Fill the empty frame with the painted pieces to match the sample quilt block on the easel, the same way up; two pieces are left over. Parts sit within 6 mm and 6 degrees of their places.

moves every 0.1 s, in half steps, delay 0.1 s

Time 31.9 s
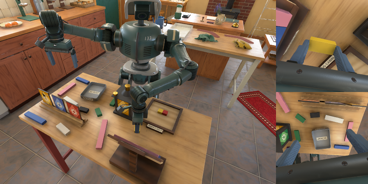C540 R412604414500600500401500517110e382576478 L507665368500600499502501600058e568603412

L554498521500462500500
L552500527500462500500
L548502532500462500500
L545504535502464501500
L543504539502464501500
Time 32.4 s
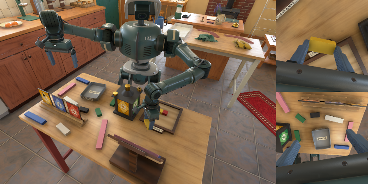C540 R412604414500600500401500517110e382576478 L521664374499600499467501594058e585603415

L543504541502462501500e552494521
L540506544501462498500
L535504544500464500500
L534506546502464501500
L534510546502462501500
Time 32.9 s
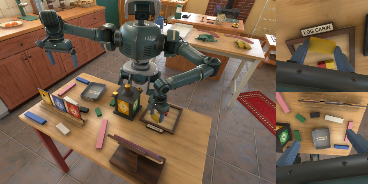C540 R412604414500600500401500517110e382576478 L532666386499600498437501577058e599602420

L533512546502462501500
L529514544502464501500
L523520538501468498500
L514522526501474498500
L508514513500484500500
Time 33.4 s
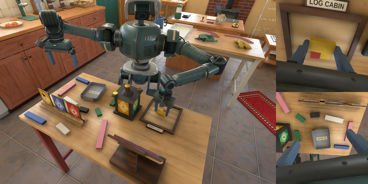C540 R412604415500600500401500517110e382576478 L540669398499600499414500552058e609604427

hold
hold
hold
L497504501
L497508503502502501500
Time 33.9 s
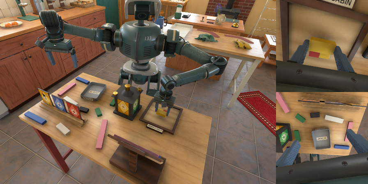C540 R412604414500600500401500517110e382576478 L541671399500600499411500545058e610605428

L499512502
L500512500
L500512500
L499512502
L499512502
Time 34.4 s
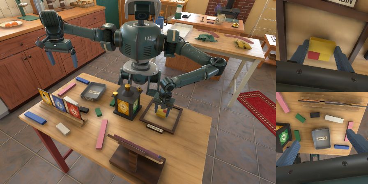C540 R412604414500600500401500516110e382576478 L541674400499600500411500546058e610606428

L500510500
L502510501
L501508503
L501506503
hold
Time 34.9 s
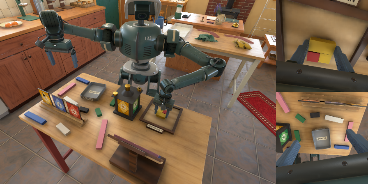C540 R412604414500600500401500517110e382576478 L541677400499600500411499546058e610607428

L500502500
hold
hold
L500502500500500500510
L500502500500500500508
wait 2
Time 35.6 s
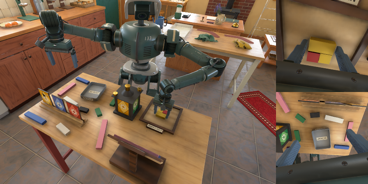C540 R412604414500600500401500516110e382576478 L541678400500600500411500546066e610607428

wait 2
L500476500500504500500
L497450501501510498540
L490428505503522499500e493462491
L481420510505532498500
L476414513504538495500
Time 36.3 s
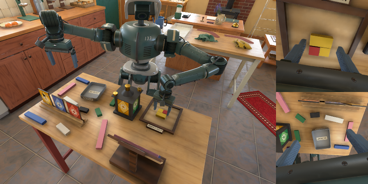C540 R412604414500600500401500517110e382577478 L540668401500600501416500554077e610603427

L472416513504538495500
L469418515504538495500
L467420514504536495500
L460422516503536497500
L453428519503538497500
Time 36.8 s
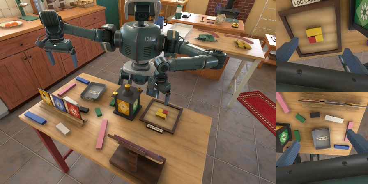C540 R412604414500600500401500516110e382577478 L532645404505600503440500580106e602593423

L445438523502538494500
L437446527502536494500
L430458528502536494500e428454483
L425468531502536494500e421446489
L423476532502538494500e416458491
